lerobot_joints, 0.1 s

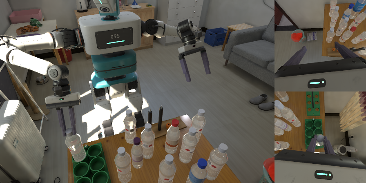R joints 116 66 -123 124 -115 66 73, 491 -312 913, 48 -8 -88, -16 -99 0, 29. L joints 27 75 -6 137 -114 95 54, 433 362 1009, 57 10 -82, 17 -98 0, 128. Torso joints 333. Base. Camera 1029 -178 1496, -74 25 -62, 33 94 -2
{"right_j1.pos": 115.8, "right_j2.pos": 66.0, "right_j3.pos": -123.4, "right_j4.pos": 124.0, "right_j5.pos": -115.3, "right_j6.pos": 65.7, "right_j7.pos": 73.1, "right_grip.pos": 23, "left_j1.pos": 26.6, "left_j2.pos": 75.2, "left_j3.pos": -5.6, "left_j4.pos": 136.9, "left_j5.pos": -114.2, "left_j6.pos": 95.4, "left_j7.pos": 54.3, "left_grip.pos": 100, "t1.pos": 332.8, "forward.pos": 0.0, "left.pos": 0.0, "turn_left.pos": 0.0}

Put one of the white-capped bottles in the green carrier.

{"right_j1.pos": 115.3, "right_j2.pos": 65.9, "right_j3.pos": -123.4, "right_j4.pos": 123.9, "right_j5.pos": -115.9, "right_j6.pos": 65.4, "right_j7.pos": 73.4, "right_grip.pos": 0, "left_j1.pos": 26.6, "left_j2.pos": 75.2, "left_j3.pos": -5.6, "left_j4.pos": 136.9, "left_j5.pos": -114.2, "left_j6.pos": 95.4, "left_j7.pos": 54.3, "left_grip.pos": 100, "t1.pos": 333.0, "forward.pos": 0.0, "left.pos": 0.0, "turn_left.pos": 0.0}
